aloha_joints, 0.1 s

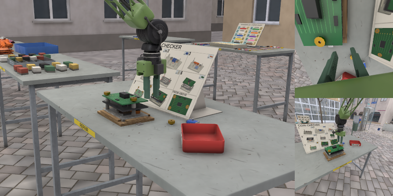R joints 1 42 90 0 47 74, 929 -16 941, 0 0 -100, 97 25 0, 36. Torso joints 603. Base. Camera 264 -1069 1245, 51 83 -24, 85 -52 0
[0.019, 0.741, 1.577, 0.003, 0.824, 1.300, 0.35, 0.603, 0.000, 0.000, 0.000]

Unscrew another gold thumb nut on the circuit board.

[-0.030, 0.699, 1.632, 0.004, 0.811, 1.654, 0.35, 0.603, 0.000, 0.000, 0.000]
